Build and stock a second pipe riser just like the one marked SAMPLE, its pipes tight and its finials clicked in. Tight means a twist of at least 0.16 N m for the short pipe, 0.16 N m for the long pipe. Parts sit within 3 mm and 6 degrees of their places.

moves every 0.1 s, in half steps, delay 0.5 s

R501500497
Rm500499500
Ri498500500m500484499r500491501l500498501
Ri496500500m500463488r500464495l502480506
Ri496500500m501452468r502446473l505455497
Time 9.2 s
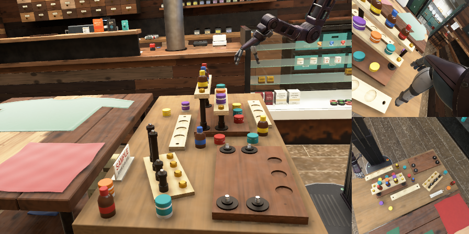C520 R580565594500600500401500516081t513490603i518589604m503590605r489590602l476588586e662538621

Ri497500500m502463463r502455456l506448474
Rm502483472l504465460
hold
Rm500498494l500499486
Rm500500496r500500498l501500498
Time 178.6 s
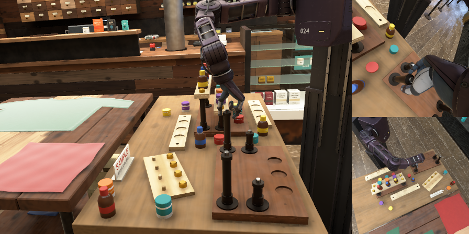C520 R535583470469595497595531508022t513516605i513563605m506537562r492534555l482532550e528506526

R500498500500464500500
hold
R504500500500498500500
hold
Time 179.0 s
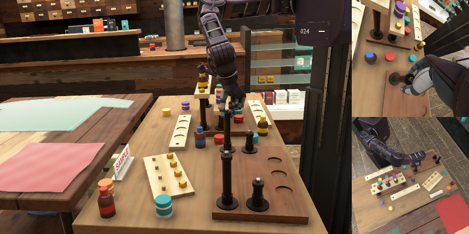C520 R535583470480595476561531573022t513516605i513563605m506537562r492534555l482532550e530502518

hold
R502500499500502500500t500505500i500495500
R502498499500506500500
R503498498500508500500t500505500i500495500
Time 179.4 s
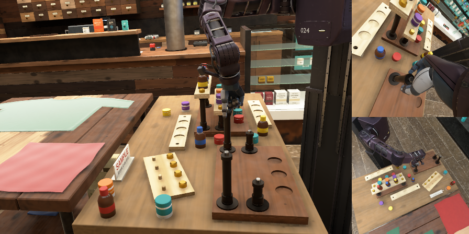C520 R535583470486595472542531585022t513516605i513563605m506537562r492534555l482532550e531500516

R503498498501510502500t500505500i500495500
R504500500501526502500t500499500i500495500
R504500500500548500500i500495500e497500507
R505500497498578501500t501507498i501494498
R506498494498600501500t501515496i502488496m500500498r500500498l500501498e493500519
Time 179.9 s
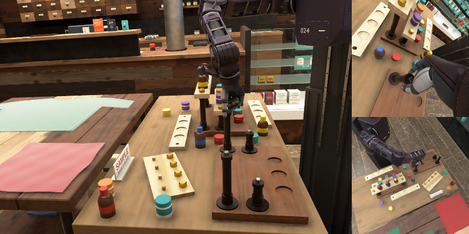C520 R535583470485595472545531584016t513519605i513559605m506537562r492534555l482532550e531500517

R506498494500612500500t502520495i503483494m500500497l501500498e491498524
R504498495500616500500r500500498e491494527
R504498495500616500500m500500497r500500498l501500498
R502498496498614501500m500500497r500500498
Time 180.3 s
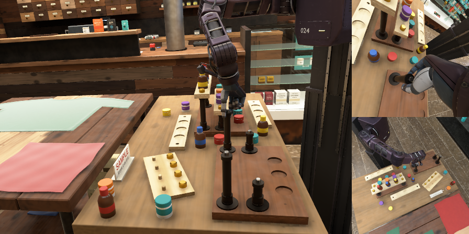C520 R535583470478595477564531570015t512519605i513555606m506537562r492534555l482532550e531501517

R501500494498614501500r500500498l500500498
R501498494498614501500e492494533
R500498496500614500500t504517495m500500498r500500498l500500498e493500537
R498498497500616500500e494500532
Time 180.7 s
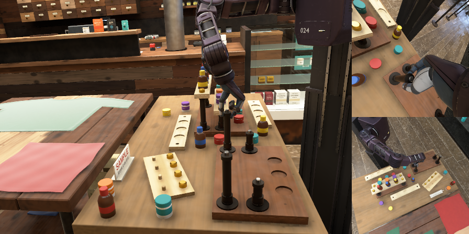C520 R535583469468595500595532502011t512522604i514555605m506537559r492534553l483532548e529500521

R499500498500616500500e495502526
R499500498500616500500m500500498r500501498l500501498e496508524
R500500500498614501500
R498500501501616502500
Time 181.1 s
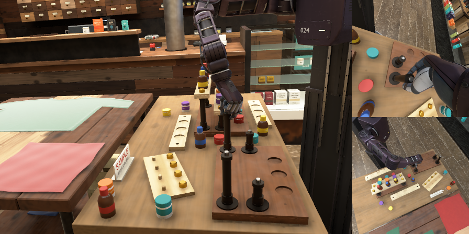C520 R535583469477595523566532433011t512522604i514555605m506537557r492534551l482533546e528499528

R498500501501618502500e497508495
R499500503501616502500t504517495m500501499r499501499l500501500
R499500503500616500500
R500500504500616500500e505512474
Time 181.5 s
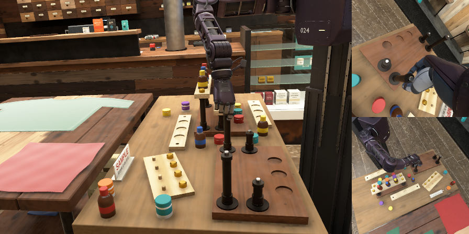C520 R535583469502595532496532405011t512522604i514555605m506537554r492534549l482533544e527500534

R502500503503616501500e506496464
R504500502503616501500e510476447
R505500504503616501500
R505498504503612501500
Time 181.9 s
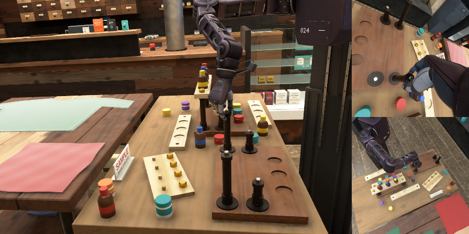C520 R535583469524595520427531439012t512522604i514555605m506538553r492535548l482534543e527502534

R505500504502594499500
R504500502502568499500
R504498502502538499500
R504498500
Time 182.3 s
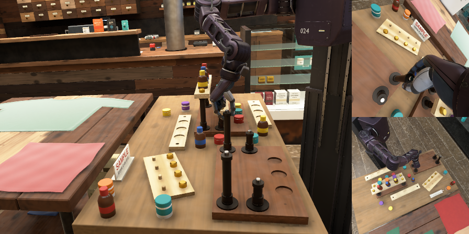C520 R535584469532595498405532502012t513522604i514555605m506538553r491536547l482535543e528502527

hold
hold
R502498499500494500500t502509498i500492498e501490494
R502498499500486500500t499500500i500499500e497478492
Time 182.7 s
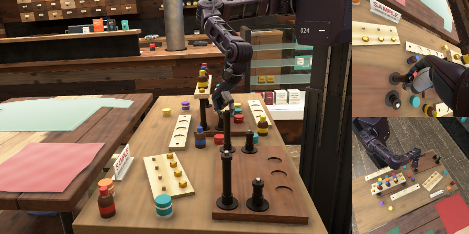C520 R535584469523595479429531563012t513522604i514555605m506538553r491536547l482535543e529505523

R502498496500464500500t500498500i500502500e501462490
R502498496500440500500t500496500i501504500e504458491
R502498496500416500500t500495500i501506500m500499502r500500501l500500501
R502500496500400500500i500506500m500500505r500499504l500499503
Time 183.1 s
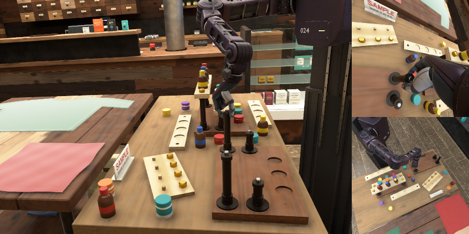C520 R535584470523595479430531565012t513522604i514555605m506538553r491536547l482535543e529505522

R501496494500392500500t500498500i499503500m500500505r500499503
R502500496500388500500m500500505r500499505l501499505e490508537
R504500495500388500500m500499504r500499504
R505500497500390500500m500499504r500499504l501499503
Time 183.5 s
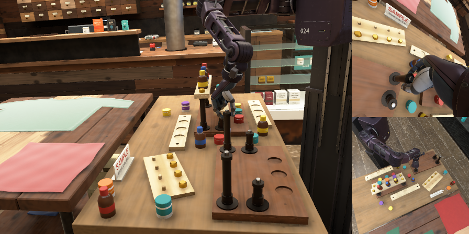C520 R535583469527595485417531546016t513520605i514558605m506538553r491536547l482535543e530498521

R507500496500390500500r500500502l500500501e493508535
R507498496500388500500l500500501e495512529
R506500499500388500500r500500501e498498513
R506500499500388500500
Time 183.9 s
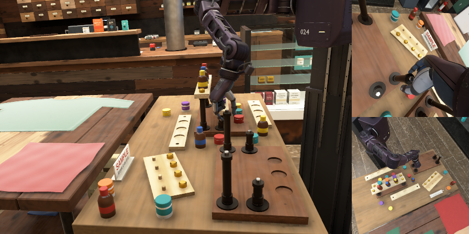C520 R535583469530595508408531476021t513516605i513562605m506538558r491535551l482534546e528497526

R506498499500390500500
R507498500500388500500
R507500503500388500500
R507500503500386500500
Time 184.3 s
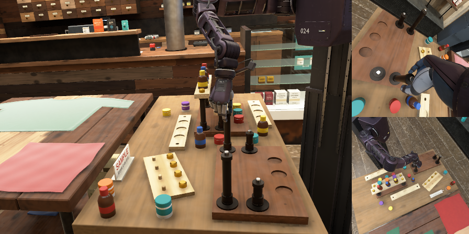C520 R535583469513595529461532413021t513516605i513562605m506537562r491534555l482533550e527498532

R507500503500388500500e503528486
R507498503500388500500
R505498504500388500500
R502500503500392500500e507510470
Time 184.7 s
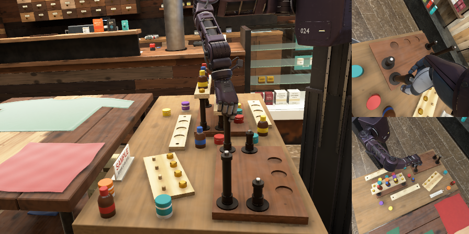C520 R535583469491595531525532409021t513516605i513562605m506537562r491534556l482533550e527499532

R502500503500410500500e507494470
R503498501500434500500
R503498501501464502500
hold
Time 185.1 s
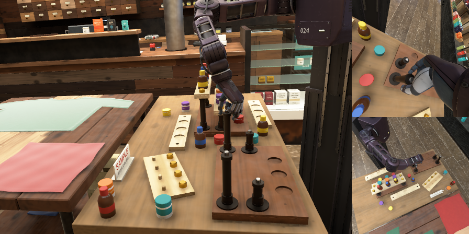C520 R536583469471595512588532464021t513516605i513562605m506537562r491534556l482533550e527505530

hold
R502500499500500500500
hold
hold
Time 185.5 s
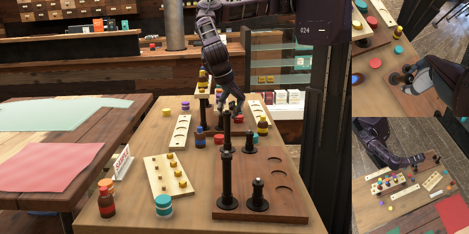C520 R536583469469595494593531518021t513516605i513562605m506537562r491534556l482533550e529506524

R503498498500502500500t500505500i500495500
R502498496498506501500
R501498497498508501500t500505500i500495500
R502498499500510500500t500505500i500495500
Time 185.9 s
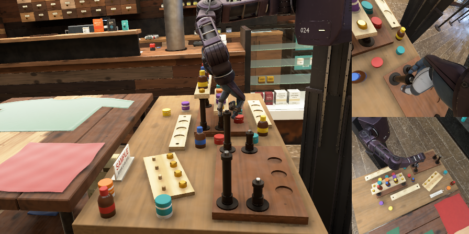C520 R535584470469595494593531520021t513516605i513562605m506537562r491534556l482533550e529506524

R503498498500526500500t500505500i500495500
R503500498500548500500t500503499i500496499e496496509
R502500496500574500500t501510497i501490497m500500499r500500498l500500499
R502498496500590500500t502517495i502484495m500500497l500500498
R502498496500600500500t503518494i503483494r500500497l501500498e494480528
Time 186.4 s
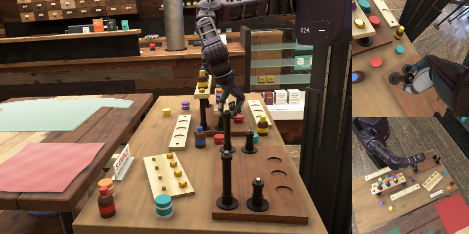C520 R535583469469595494593532517014t513520605i513558606m506537562r491534556l482533550e529506524

R501498497500602500500t503519494i503482494m500500497l501500498
R500498496500602500500m500500497r500500498l501501498
R501498497500602500500r500500498
R501498497500602500500m500500497r500500498l500500498e498480508
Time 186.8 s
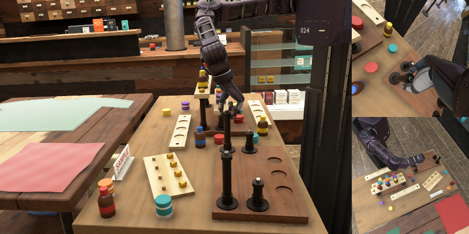C520 R535584469469595504594532486012t512521605i513556605m506537562r491534555l482533550e528505526

R501498497500600500500e497498518
R502498499500582500500t505519494i501483494m500500498r500500498l500500498
R502498499501560502500m500500498r500501498
R502498499501532502500
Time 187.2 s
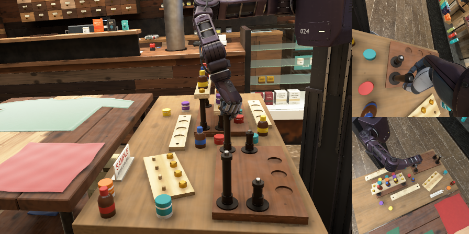C520 R535584469478595522568532434011t511523604i515555605m506537558r491534553l482533548e527501531

R503498498501512502500t505519494m500501498r500501498l500501498
hold
hold
Rt503514496i501487496r500501499
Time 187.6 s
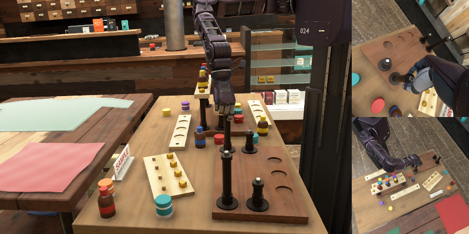C520 R535584469500595531502531405011t511522604i515555605m506537555r492534550l482534545e527500534

R506496499t501505499i500496499r500500501
Rt500499500i500501500r500500501l500500501
Rt500497500i501503500
R503498498t500495500i501504500
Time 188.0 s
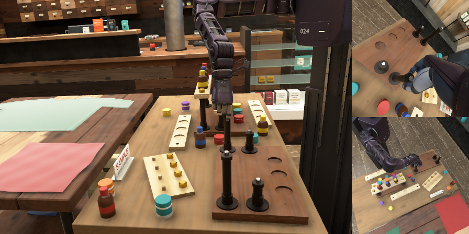C520 R535584469504595531488531406011t512522604i514555605m506537553r492535548l482534544e527499534

hold
hold
Rm500499504r500500502l501499502
Rt501500500i499501500m500500505r500500503l500499502
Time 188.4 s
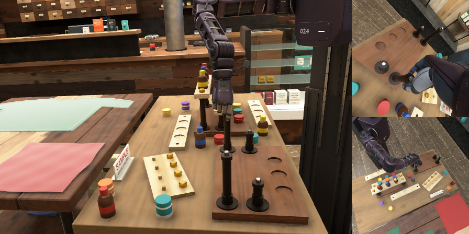C520 R535584469504595531488531406013t512521605i513556605m506538553r492535548l482535543e527499534

R503500501500502500500t501506500i499496500m499499509r500499507l501498506
R501500502500504500500
R501502502500506500500i499495500
R502502499500506500500t500499500i500495500m500500502r500500501
